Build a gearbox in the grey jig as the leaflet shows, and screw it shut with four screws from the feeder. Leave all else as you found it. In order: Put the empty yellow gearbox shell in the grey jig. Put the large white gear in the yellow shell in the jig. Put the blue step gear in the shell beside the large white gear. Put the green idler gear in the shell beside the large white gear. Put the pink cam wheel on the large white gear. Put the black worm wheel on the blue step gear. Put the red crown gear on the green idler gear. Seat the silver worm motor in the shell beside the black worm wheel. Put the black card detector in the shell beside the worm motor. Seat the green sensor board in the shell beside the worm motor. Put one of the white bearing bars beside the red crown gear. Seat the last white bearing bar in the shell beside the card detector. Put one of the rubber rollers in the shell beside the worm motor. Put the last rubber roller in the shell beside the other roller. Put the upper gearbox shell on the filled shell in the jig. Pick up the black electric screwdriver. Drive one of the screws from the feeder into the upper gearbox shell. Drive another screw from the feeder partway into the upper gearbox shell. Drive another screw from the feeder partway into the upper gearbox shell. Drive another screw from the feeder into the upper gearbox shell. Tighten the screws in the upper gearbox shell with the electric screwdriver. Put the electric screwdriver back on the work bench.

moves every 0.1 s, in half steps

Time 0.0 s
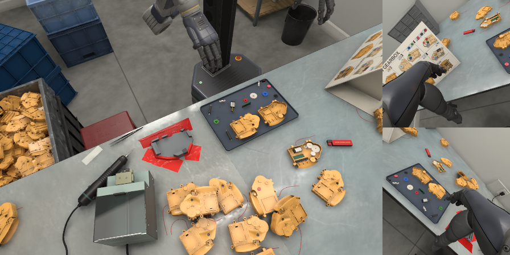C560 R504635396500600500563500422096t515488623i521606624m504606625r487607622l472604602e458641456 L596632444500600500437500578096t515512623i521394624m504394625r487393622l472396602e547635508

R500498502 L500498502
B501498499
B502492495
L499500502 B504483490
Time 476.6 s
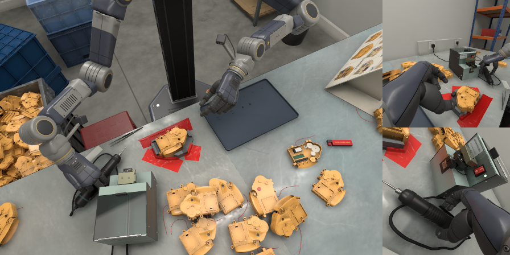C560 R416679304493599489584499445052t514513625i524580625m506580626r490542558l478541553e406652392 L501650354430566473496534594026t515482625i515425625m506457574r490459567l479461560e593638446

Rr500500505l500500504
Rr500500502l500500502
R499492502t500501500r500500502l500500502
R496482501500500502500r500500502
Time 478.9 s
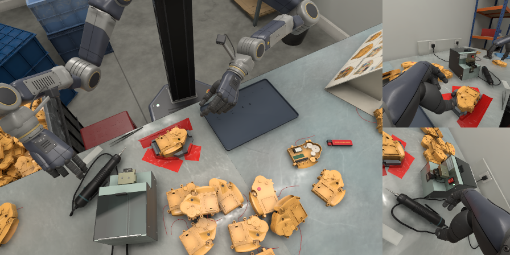C560 R408652307493599489584500445051t515514625i524580625m506580626r490541566l478539560e400643386 L501650354430566473496534594026t515482625i515425625m506457574r490459567l479461560e593638446

hold
hold
hold
hold
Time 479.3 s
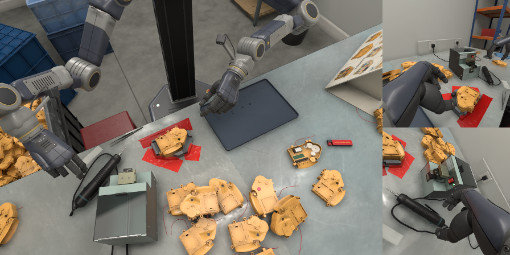C560 R408652307493599489584500445051t515514625i524580625m506580626r490541566l478539560e400643386 L501650354430566473496534594026t515482625i515425625m506457574r490459567l479461560e593638446

done
